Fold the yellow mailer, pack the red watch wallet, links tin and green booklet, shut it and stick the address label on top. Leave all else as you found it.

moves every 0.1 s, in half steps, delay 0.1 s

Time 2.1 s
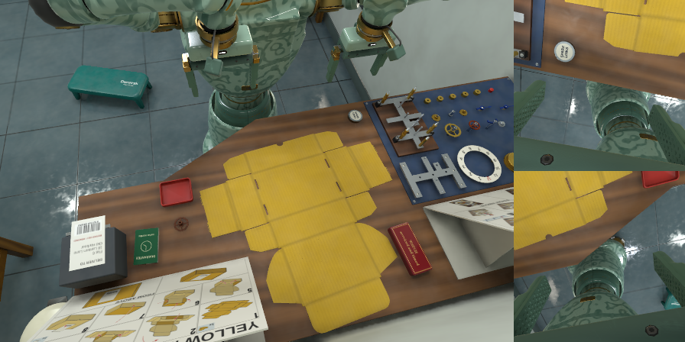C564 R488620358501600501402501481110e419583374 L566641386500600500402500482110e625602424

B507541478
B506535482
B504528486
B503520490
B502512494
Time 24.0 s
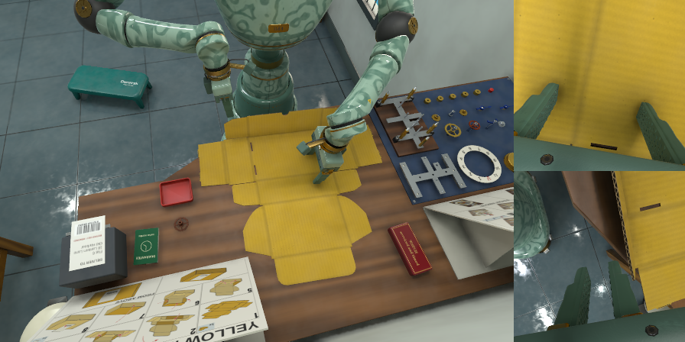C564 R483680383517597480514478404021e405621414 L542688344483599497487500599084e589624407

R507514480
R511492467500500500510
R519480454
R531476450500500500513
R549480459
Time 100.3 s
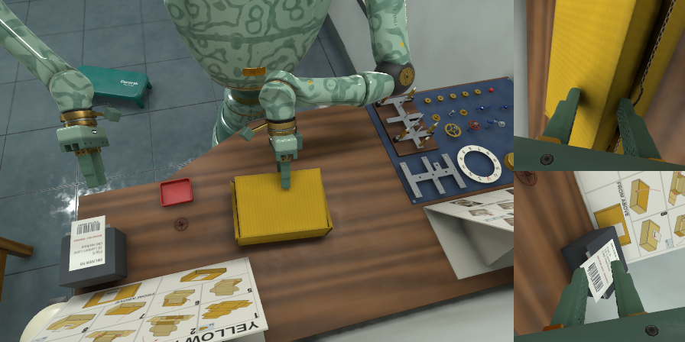C564 R408653312519555419509416446028e361573395 L518666324507585447489553584041e583630375

R441510484 L498506524560498508525
R470506492 L497506520553500508500
L498508514545500507503
L499512508538500504500
L501516504528500504500
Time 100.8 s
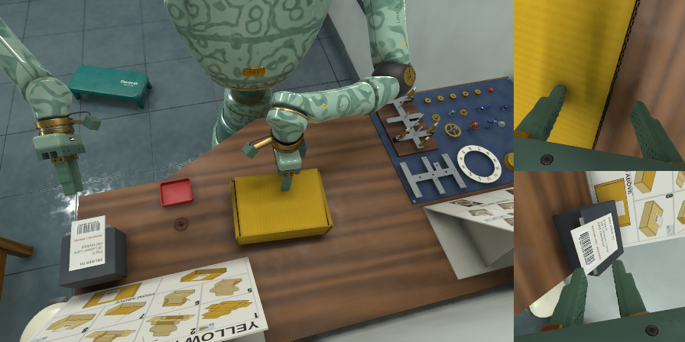C564 R400654310518556419512417446028e361571394 L517668328501600491487509599069e579626369

L500518503517500503500
L501520502510500500500
L501514502
L500510500
hold
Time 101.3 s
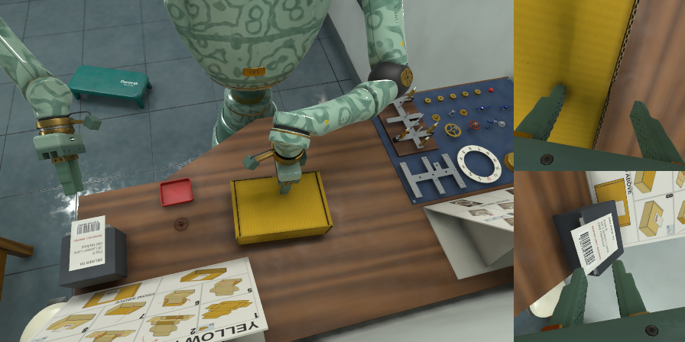C564 R400654310518556419512417446028e361571394 L517671328500600499487501599069e577626369

L506492498
L521456487501498502497
L544428473500498503471
L575434457499500506500e552464497
L594458449498500507474e554480513
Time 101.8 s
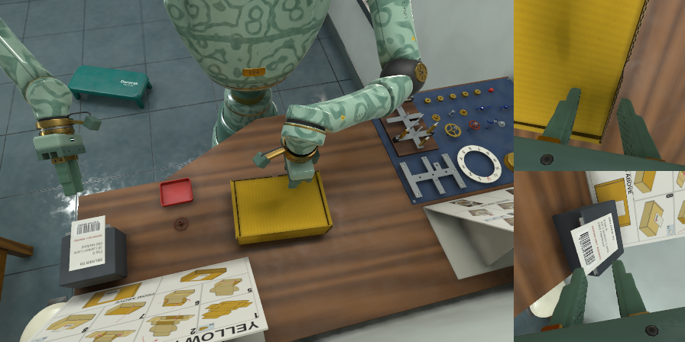C564 R400654310518556419512417446028e361571394 L526660323498600499487501599040e585619367

L593480447496500508500e546492519
L571494458496500505500e531500515
L537500480e515500507
hold
hold
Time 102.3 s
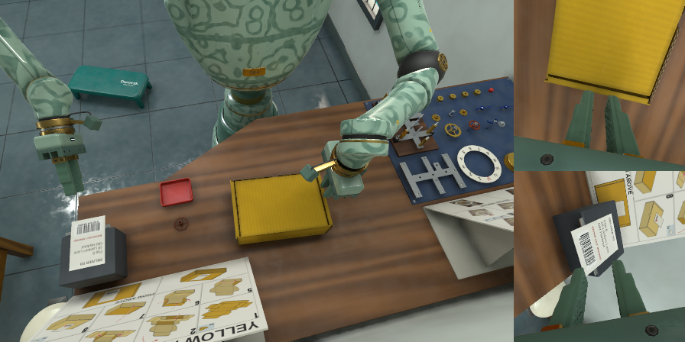C564 R400654310518556419512417445028e361571394 L541657314494600497487503599014e592618370

hold
R502530493485500496500
R506558488470500492500
R507568480464502492500
R509562469465502493500
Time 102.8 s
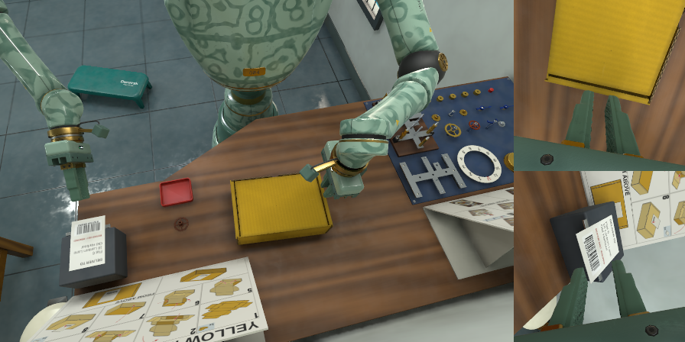C564 R401664307520540410508408461028e362594403 L541657314494600496487503599014e592618370

R514544458478500497500
R513524453492500499495
R509512461
R505504476502500499477
R501494492
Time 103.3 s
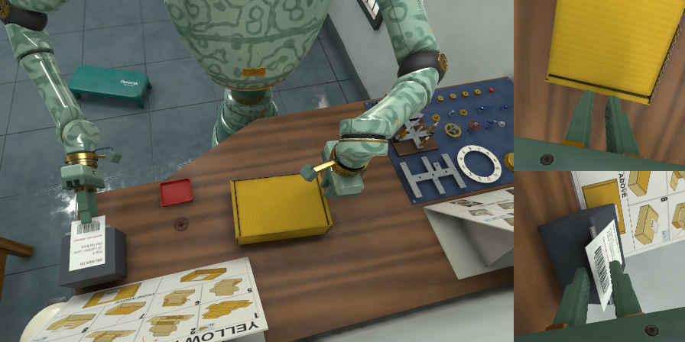C564 R404671297520531407506405470003e369613403 L541657314494600496487503599014e592618370

R500490497
R499500498
R499498498
R500494500
R498484501
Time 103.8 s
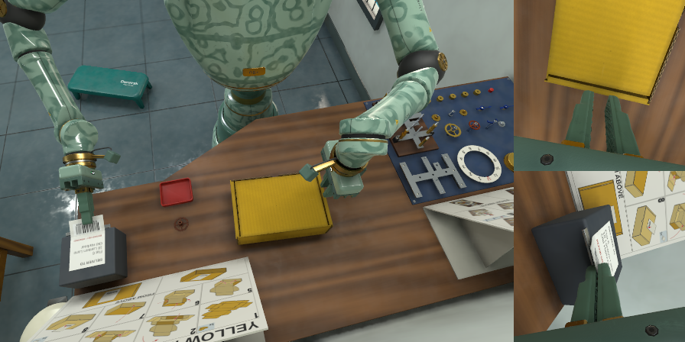C564 R404669296520531407506405470000e368611403 L541657314494600497487503599014e592618370

R496468508
R495452516
R494436526
R496428528
R494436526
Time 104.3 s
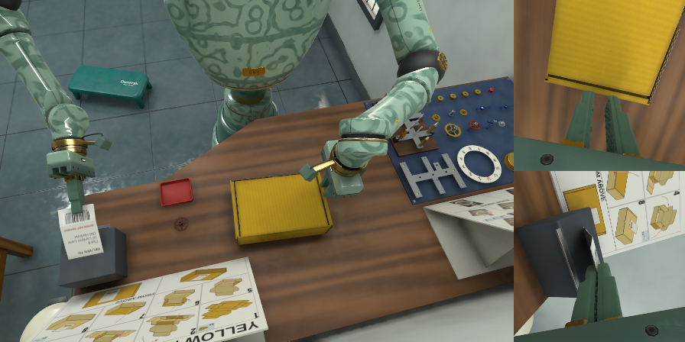C564 R402653302520531407506405469000e362594402 L541657314494600497487503599014e592618370

R498450524
R501472514
R501490504
R498498501
hold
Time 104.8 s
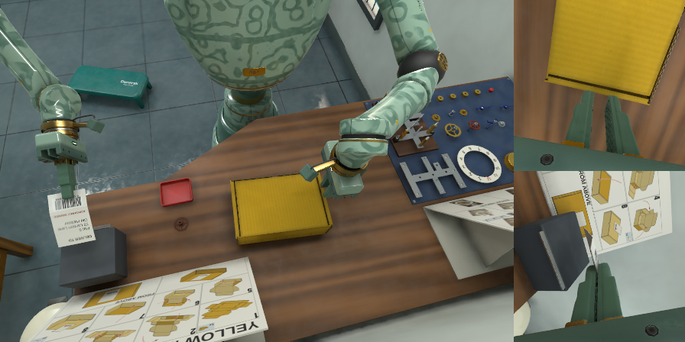C564 R402648304520531407506405470000e360581398 L541657314494600497487503599014e592618370

R505500504
R533496511
R563492518500502500500
R584490520
R596492519498502501500
